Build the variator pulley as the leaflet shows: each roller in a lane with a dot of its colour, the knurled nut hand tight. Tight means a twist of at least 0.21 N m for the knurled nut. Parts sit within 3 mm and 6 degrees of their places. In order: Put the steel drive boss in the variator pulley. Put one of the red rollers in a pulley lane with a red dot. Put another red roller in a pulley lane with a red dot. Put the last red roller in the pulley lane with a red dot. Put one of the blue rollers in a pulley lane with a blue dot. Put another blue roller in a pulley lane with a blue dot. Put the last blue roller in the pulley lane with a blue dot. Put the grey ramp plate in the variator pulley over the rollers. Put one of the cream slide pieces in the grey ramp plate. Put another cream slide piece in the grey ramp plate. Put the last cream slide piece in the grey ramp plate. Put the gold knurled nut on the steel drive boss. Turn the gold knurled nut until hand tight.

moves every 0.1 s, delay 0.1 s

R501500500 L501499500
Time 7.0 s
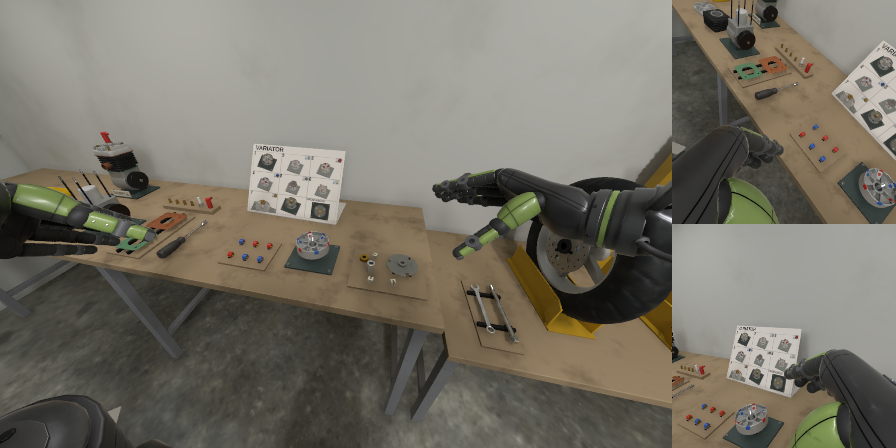C534 R544543321426562526507468595096t515488623i521606624m504606625r487607622l472604602e619576249 L432540312555568549579476444096t515512623i521394624m504394625r487393622l472396602e374543237 E522535

B502503501
B507510504
B514520508
B521529512
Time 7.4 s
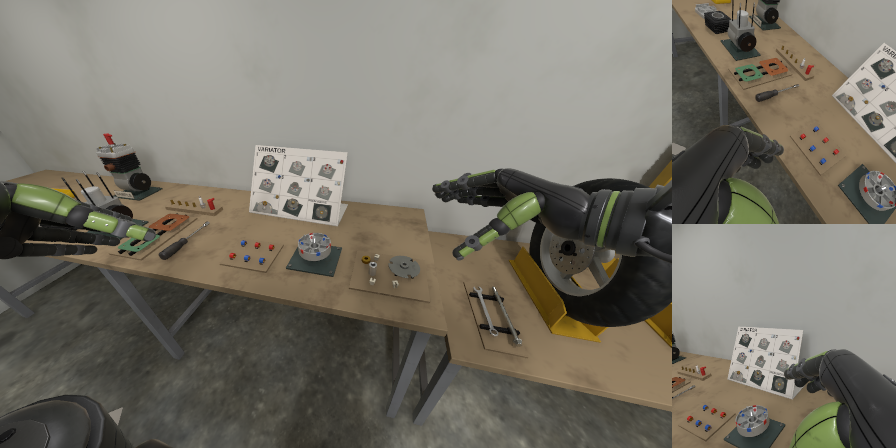C534 R544543321426561526507468594096t515488623i521606624m504606625r487607622l472604602e618576251 L432540312555568549579477444096t515512623i521394624m504394625r487393622l472396602e373543239 E522535

B526538515
B530544518
B534549520
B536552521
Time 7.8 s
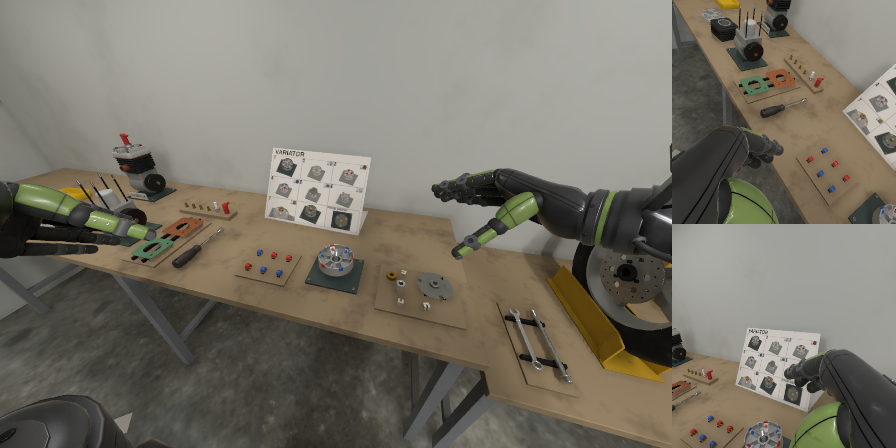C534 R544544321426562526507468595096t515488623i521606624m504606625r487607622l472604602e618576250 L432540312555568549579476444096t515512623i521394624m504394625r487393622l472396602e374543238 E522535

B536553521
B535551521
B533548519
B529543517
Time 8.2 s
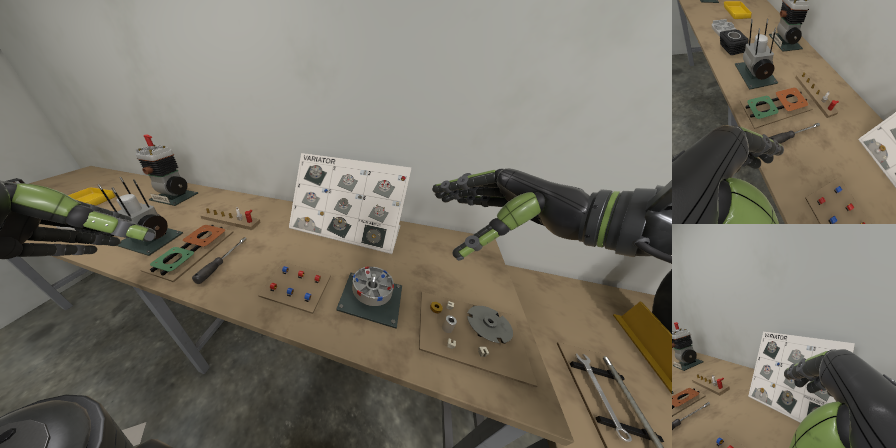C534 R544544321426562526507469595096t515488623i521606624m504606625r487607622l472604602e619576248 L432541312555568549579476444096t515512623i521394624m504394625r487393622l472396602e374543237 E522535

B525536515
B519528511
B513519507
B507509504
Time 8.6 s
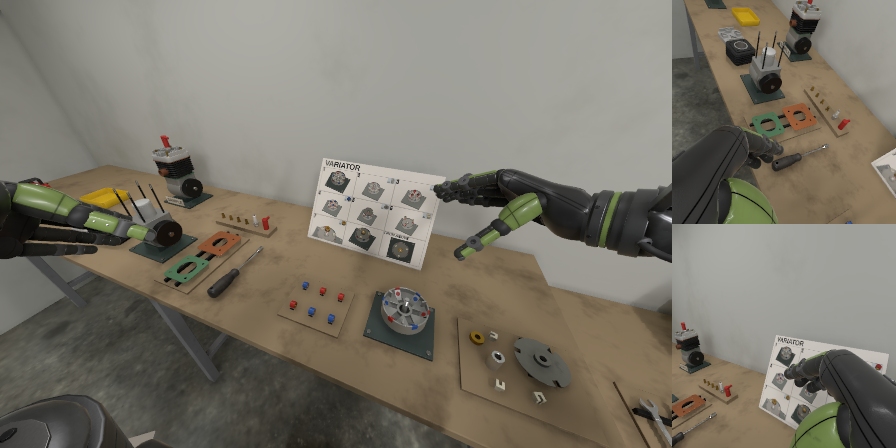C534 R544544320426562525507469595096t515488623i521606624m504606625r487607622l472604602e620576246 L433540312555568549579476444096t515512623i521394624m504394625r487393622l472396602e375543236 E522535

hold
hold
hold
hold
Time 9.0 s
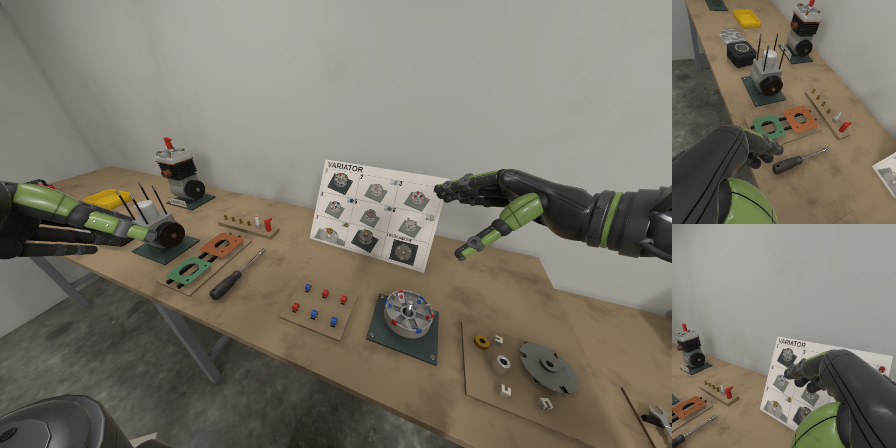C534 R544544321426562526507468595096t515488623i521606624m504606625r487607622l472604602e618576249 L432540312555568549579476444096t515512623i521394624m504394625r487393622l472396602e374543238 E522535

hold
hold
hold
hold
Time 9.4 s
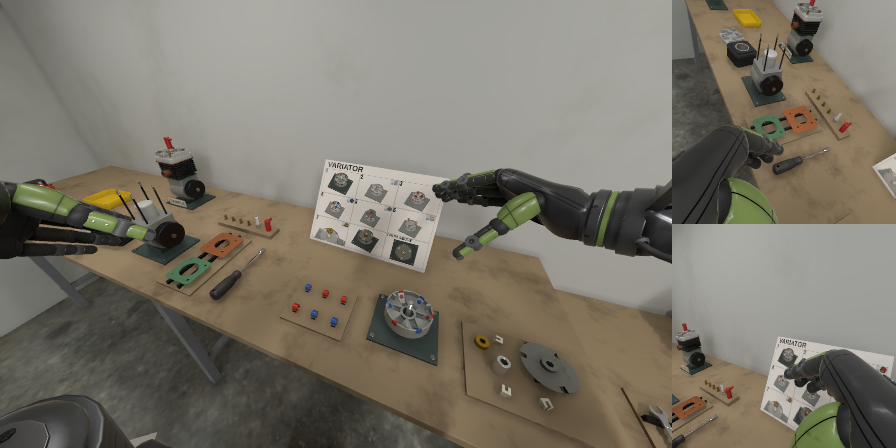C534 R544544321426562526507469595096t515488623i521606624m504606625r487607622l472604602e619576249 L432540312555568549579476444096t515512623i521394624m504394625r487393622l472396602e374543237 E522535

E496503
E476518
E447539
E424556
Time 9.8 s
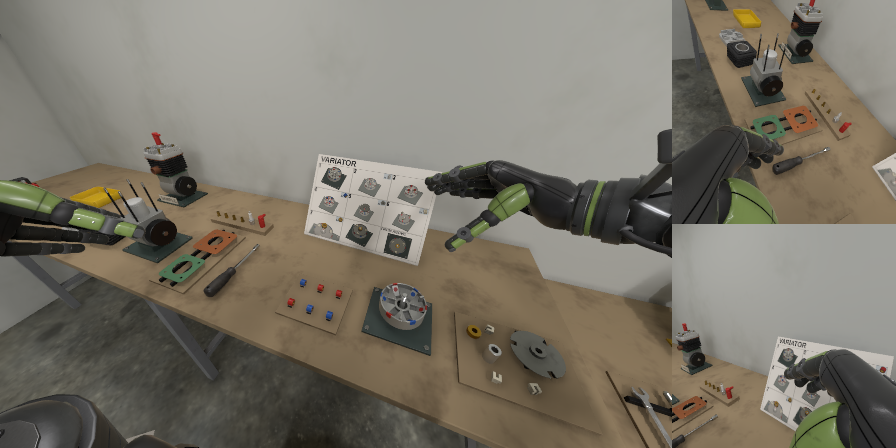C538 R535542325424562519498469595096t515488623i521606624m504606625r487607622l472604602e616575261 L425539307551568554584476451096t515512623i521394624m504394625r487393622l472396602e374542227 E517538

E419560
E438546
hold
hold
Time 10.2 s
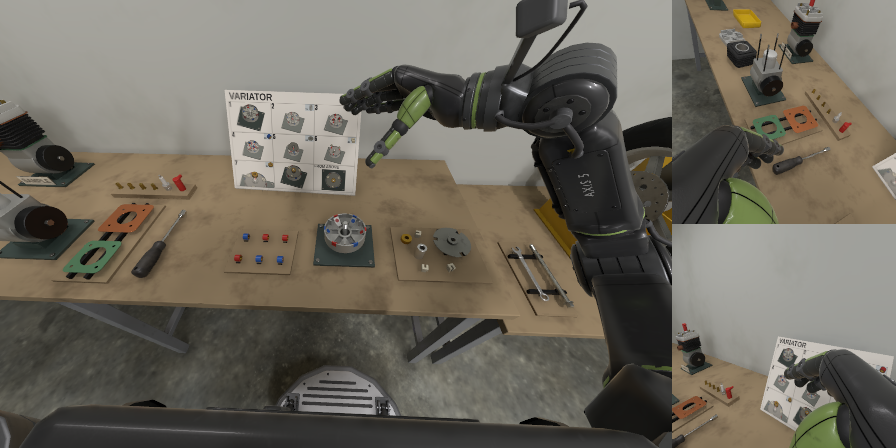C550 R507538334422562496471469590096t515488623i521606624m504606625r487607622l472604602e603571296 L406535285533568566594476477096t515512623i521394624m504394625r487393622l472396602e380538194 E500551

hold
hold
hold
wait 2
R501497500 L501496500
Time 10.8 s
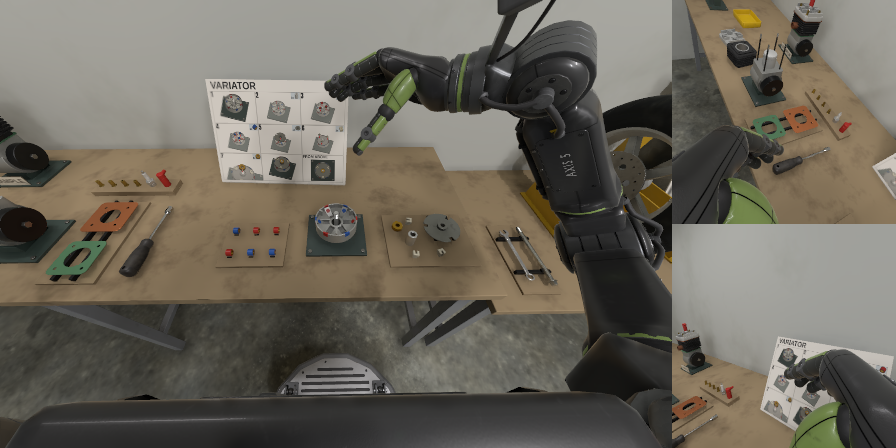C551 R505538335422562495470469590096t515488623i521606624m504606625r487607622l472604602e602571298 L405535284532568566595476479096t515512623i521394624m504394625r487393622l472396602e380537192 E499551

R501490500e500490500 L501490500e500491500
R500481501e500482500 L501482501e500482500
R500476501e499477501 L501476501e500477500
R501476501e499477501 L501475501e500477501
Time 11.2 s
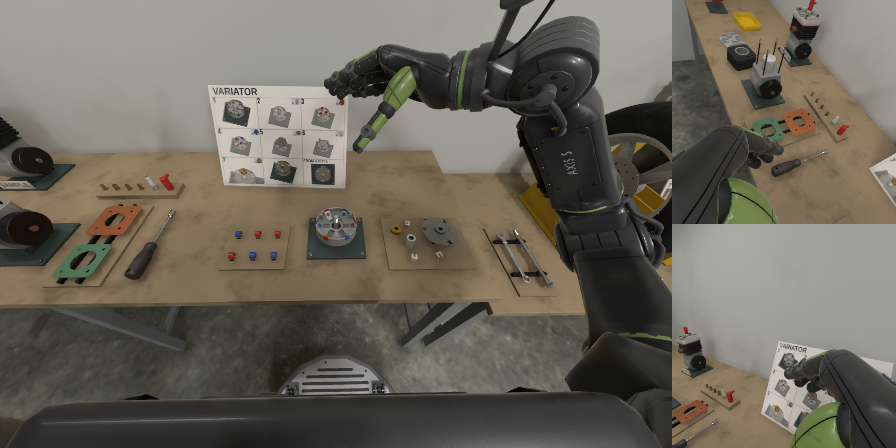C551 R505537335422562495470468590096t515488623i521606624m504606625r487607622l472604602e602571298 L405534284532568566595476479096t515512623i521394624m504394625r487393622l472396602e380538193 E499551

R501476500e500478501 L501476500e500478501
R501481500e500481499 L501481500e500482500
R501490500e501488497 L500490500e500488498
hold
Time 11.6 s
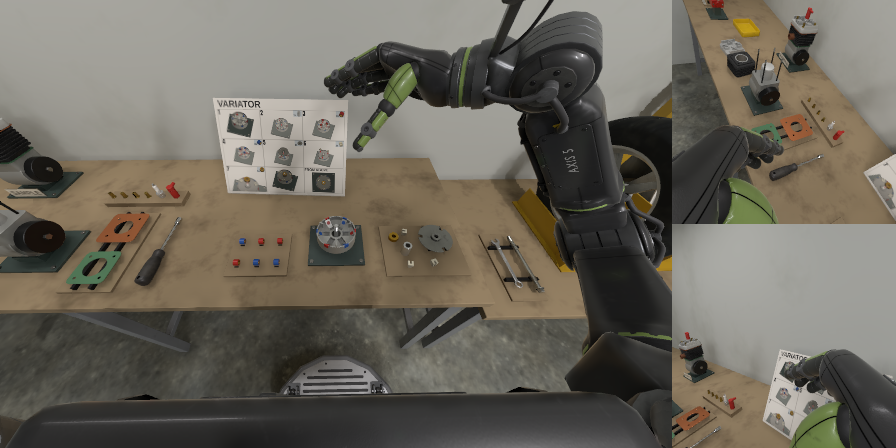C551 R505538335422562495470469590096t515488623i521606624m504606625r487607622l472604602e602571298 L405535284532568566595476479096t515512623i521394624m504394625r487393622l472396602e380538192 E499551

L501499500
hold
hold
hold
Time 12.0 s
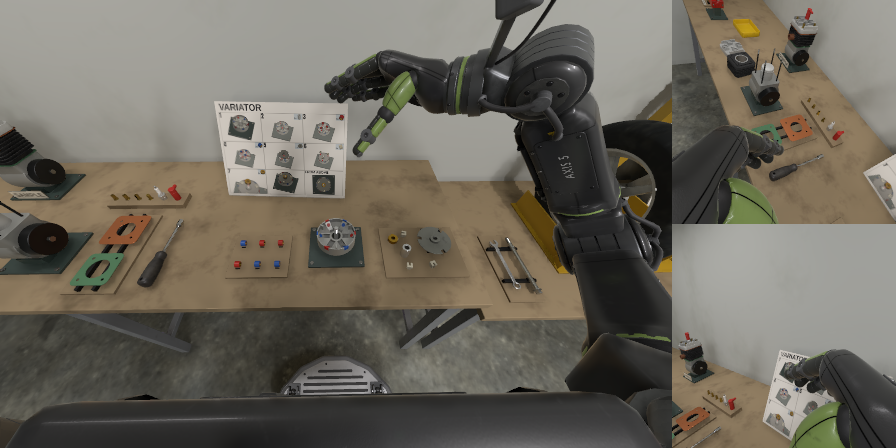C551 R505538335422562495470469590096t515488623i521606624m504606625r487607622l472604602e602571297 L405535284532568566595476479096t515512623i521394624m504394625r487393622l472396602e380538192 E499551

Rm500498500
Ri498500500m500481499r500489501l500498501
Ri496500500m500456485r500458494l502476507
Ri495500500m502445462r502437467l506446496
Rm502459456r503449447l507439468
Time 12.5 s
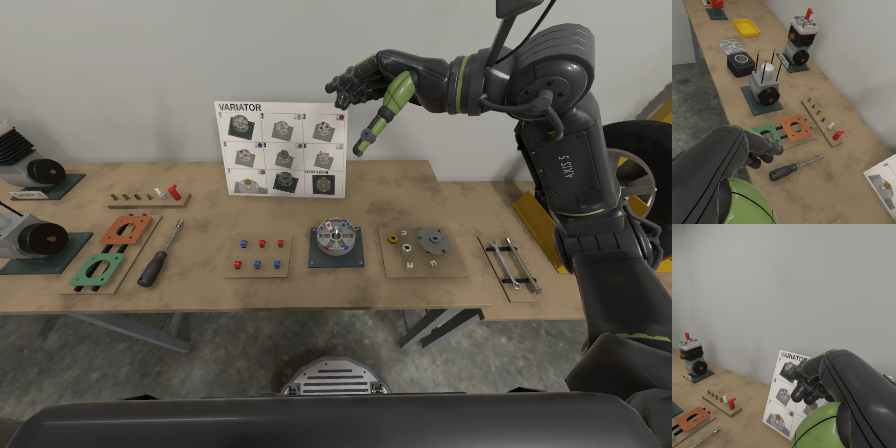C551 R505538335422562495470469590081t515488623i517606624m504562610r488563614l474577609e602571297 L405535284532568566595476479096t515512623i521394624m504394625r487393622l472396602e380538192 E499551

Ri498500500m502482469r502476456l505461455
Rr501496479l501489465
Rm500499493l500501483
Rr500500498
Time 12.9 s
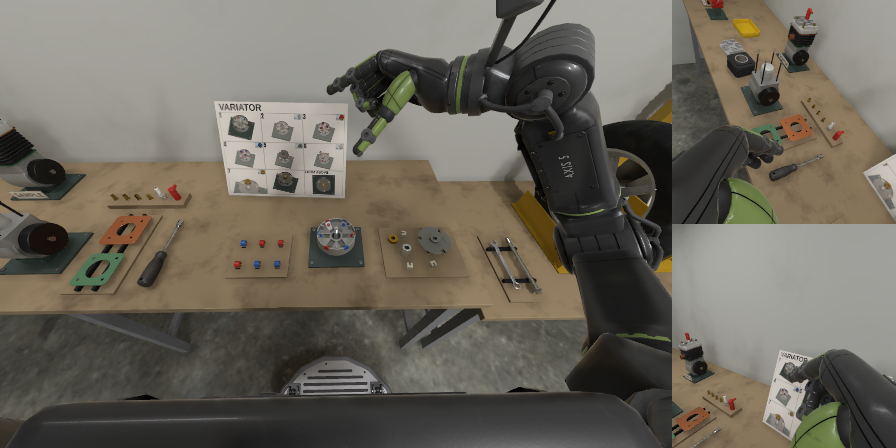C551 R505538335422562495470469590072t515488623i516605624m506544578r490539570l478539563e602571297 L405535284532568566595476479096t515512623i521394624m504394625r487393622l472396602e380538192 E499551

Rr500501496l501500497 Lm500502500
Li498500500m500519499r500511501l500502501
Rr500500498 Li496500500m500544485r500542494l502524507
Rr500500499 Li495500500m502555462r502564467l506554496
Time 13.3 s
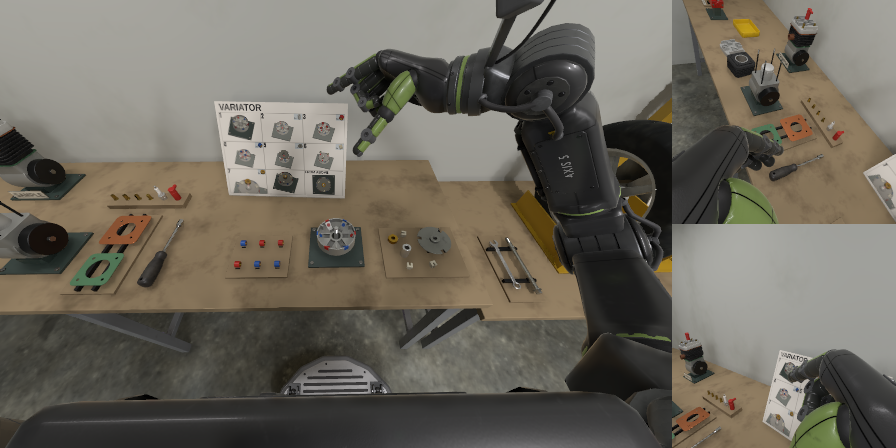C551 R505538335422562495470469590072t515488623i516605624m506544575r490540567l479539560e602571297 L405535284532568566595476479096t515512623i520394624m504406625r487400622l472398603e380538192 E499551

Lm502541456r503551448l507561468
Li498500500m502518469r502524456l505539455
Lr501504479l501511465
Lm500501493l500499483
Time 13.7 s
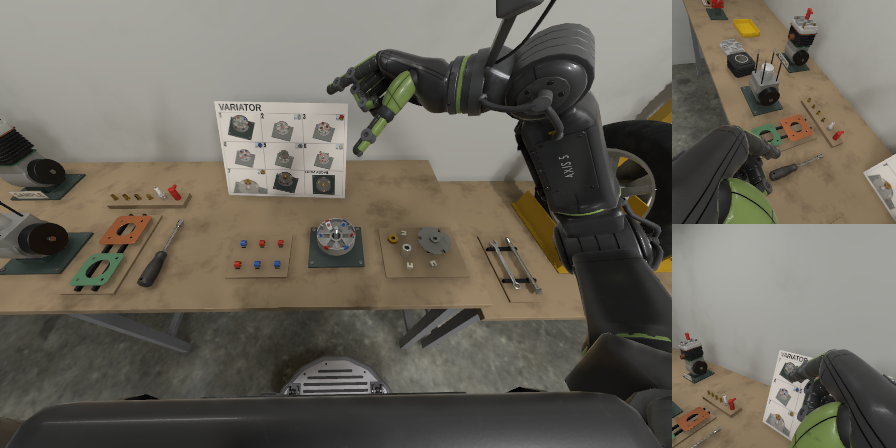C551 R505538335422562495470469590072t515488623i516605624m506544575r490540566l479539560e602571297 L405535284532568566595476479071t515512623i516395624m506456579r490461571l479462566e380538192 E499551

Rt500501500i500499500 Lt500499500i500501500r500499495
R499503497497499502500t500512501i500489501 L502500504499504502500t500488501i500511501l501500497
R497508491492496505500t500512501i500488501 L503501509497509504500t500486501i500512501
R494513485486494508500t500515501i500485501 L505503514495515507500t500485501i500515501
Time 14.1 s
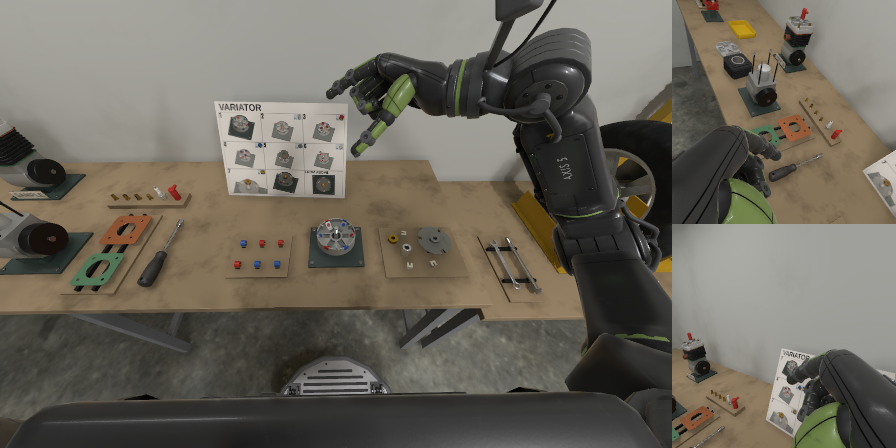C551 R504540333420559490468473591057t515497624i516596625m506544575r490540566l479539560e602573297 L406536285534570563594478473057t515502624i516404625m506456575r490460566l479461560e379538195 E499551

R491518481480492511500t500513500i500486500 L507504520494521510500t500487500i500514500
R491519478477491514500t500513500i500486500 L508506523494525512500t500487500i500513500
R493516477476492515500t500513500i500488500 L508508524493526512500t500487500i500512500
R495513477475493514500t500502500i500499500 L509509524494527513500t500488500i500512500
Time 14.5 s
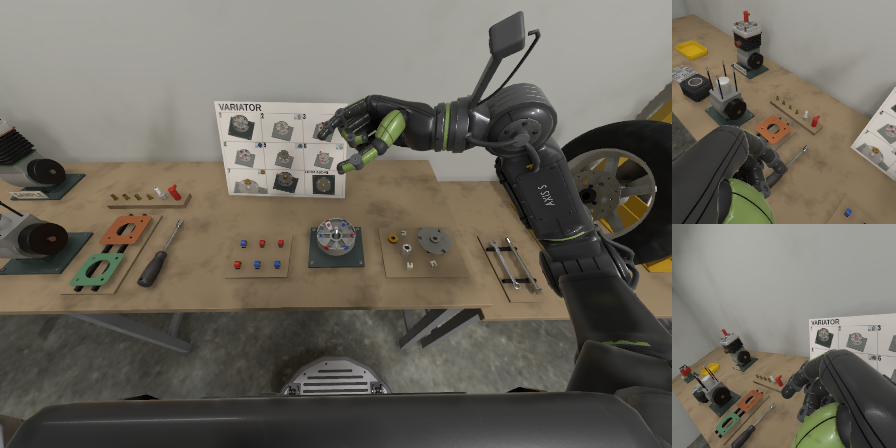C551 R500546324413538467462492592036t515511624i516581625m506544575r490540566l479539560e601582293 L409538293540580545584488447036t515489624i516419625m506456575r490460566l479461560e374538203 E499551

R497510479474493514500t500510499i500490499m500500498r500500499l500500499 L510510524495527513500t500490500i500511500
R499507482474494514500t500502500i500496500m500500499r500500499 L510512523496527512500t500492500i500505500
R501505483473494514500t500503500r500501500 L510514524496527512500t500498500i499503500
R502504486473495514500t500502500i500498500r500500501 L511516524497528512500i499500500e492509536
